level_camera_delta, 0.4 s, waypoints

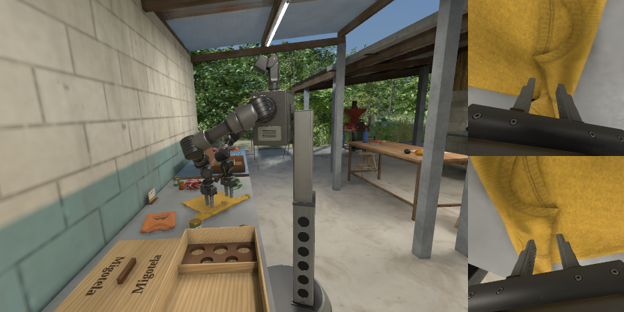R -63 549 1430, 0 100 0, -70 0 71, 36. L -181 550 1293, 0 100 0, 70 0 -71, 36. Base. Camera 602, -1 19 98, 100 5 0

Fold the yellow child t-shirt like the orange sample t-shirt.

R500533500 L500533500500501500500 B500500500
